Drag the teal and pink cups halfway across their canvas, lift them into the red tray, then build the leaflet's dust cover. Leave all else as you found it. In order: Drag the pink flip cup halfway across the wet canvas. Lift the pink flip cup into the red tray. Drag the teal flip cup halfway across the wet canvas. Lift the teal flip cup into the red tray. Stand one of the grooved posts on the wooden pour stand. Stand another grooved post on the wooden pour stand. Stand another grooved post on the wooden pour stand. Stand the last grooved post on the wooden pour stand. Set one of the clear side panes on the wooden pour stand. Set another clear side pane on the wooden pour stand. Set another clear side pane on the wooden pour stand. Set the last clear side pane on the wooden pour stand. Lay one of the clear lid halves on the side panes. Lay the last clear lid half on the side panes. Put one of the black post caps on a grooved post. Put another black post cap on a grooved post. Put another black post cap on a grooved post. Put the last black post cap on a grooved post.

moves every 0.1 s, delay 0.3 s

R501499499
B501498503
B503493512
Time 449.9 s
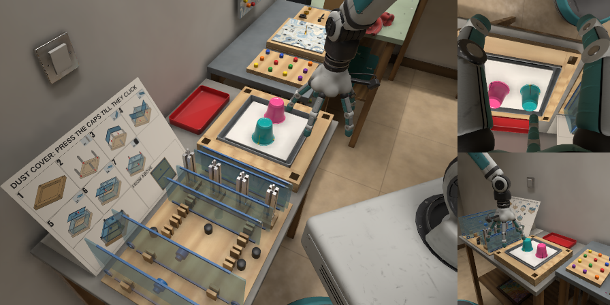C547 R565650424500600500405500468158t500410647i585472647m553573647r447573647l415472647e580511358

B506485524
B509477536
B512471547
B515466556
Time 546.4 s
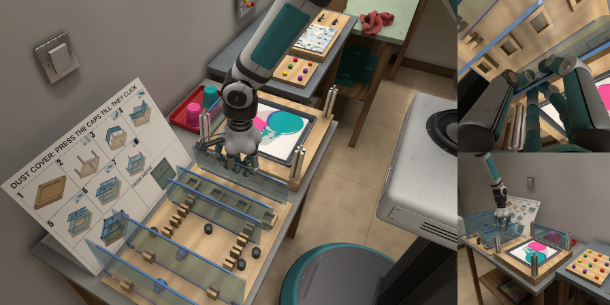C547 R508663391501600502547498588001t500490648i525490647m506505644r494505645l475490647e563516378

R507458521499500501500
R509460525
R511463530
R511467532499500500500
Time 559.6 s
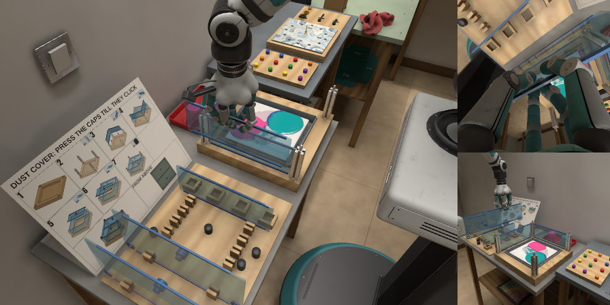C547 R507630400504600507547492588002t500492647i526492647m506508646r495508646l475492647e582505375

R528494551
R528494551499500500500
R527494551499500501500
R527495550499500501500
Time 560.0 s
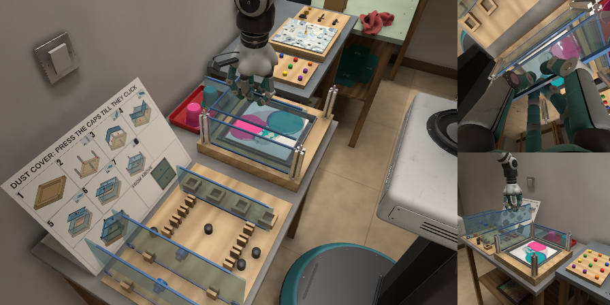C547 R518628421503600505547495588002t500492647i526492647m506508646r495508646l475492647e588504380

R528495550
R528496550499500500500
R528498550499500501500
R527500550499500501500
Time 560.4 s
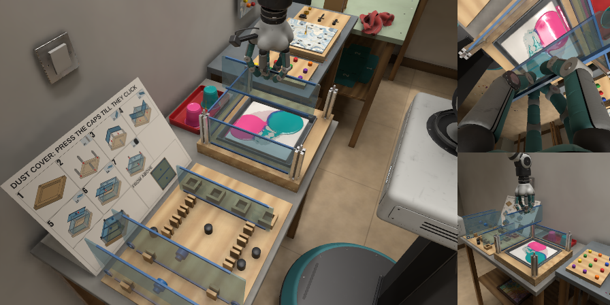C547 R531626446502600502547497588002t500492647i526493647m506508646r495508646l475492647e591504387

R528502550
R527504549499499500500
R524504544
R521504538499500501500
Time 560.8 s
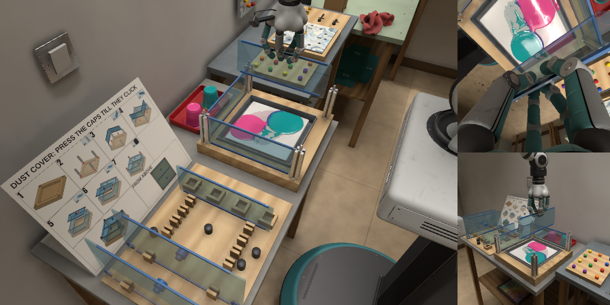C547 R541627465501600500547500588002t500492647i526493647m506508646r495508646l475492647e592507397

R515502527
R510501516
R505499506
hold
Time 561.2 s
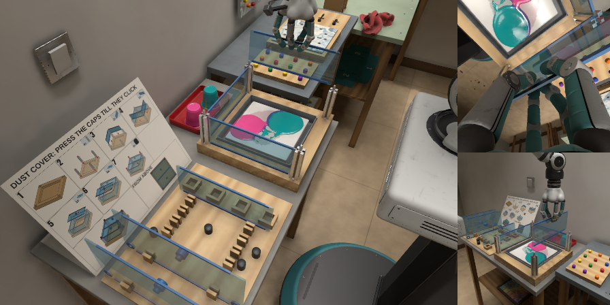C547 R549629481499600498547502588002t500492647i526493647m506508646r495508646l475492647e592512407

R500498499
hold
hold
hold
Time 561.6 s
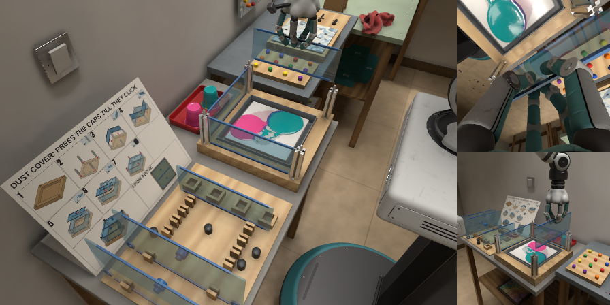C547 R550629483500600498547502588002t500492647i526493647m506508646r495508646l475492647e593512408

hold
R500499498
hold
hold
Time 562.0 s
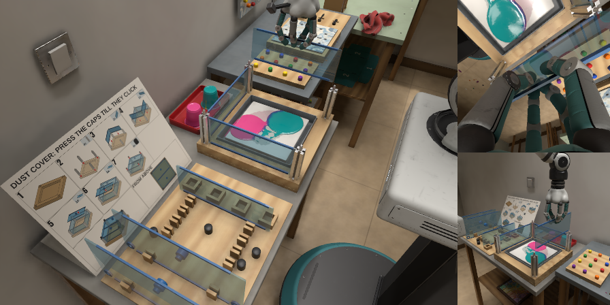C547 R550629483500600498547502588002t500492647i526493647m506508646r495508646l475492647e593512408

hold
R501500499501500500500
R501503499501500499500
R500507499501500499500
